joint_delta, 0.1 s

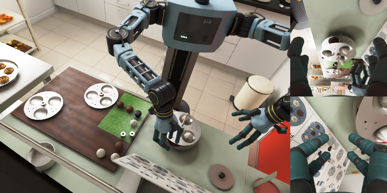R joints 85 27 -87 71 -93 66 89, 626 -78 126, 27 29 -92, -72 70 1, 32, tips 18 -24 131, 19 24 131, -19 24 131, -19 -24 131. L joints 108 34 -115 67 -48 78 9, 566 171 190, -10 -37 -92, 97 -26 0, 112, tips 19 66 131, 19 -66 131, -19 -66 131, -19 66 131. Torso joints 672. Base. Camera 973 -187 776, -65 -1 -76, -12 99 9

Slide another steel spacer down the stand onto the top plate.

R464640531546559440340501t500500500i500500499m500500500r500499500 L498501499503499497500500 T503 B500500500
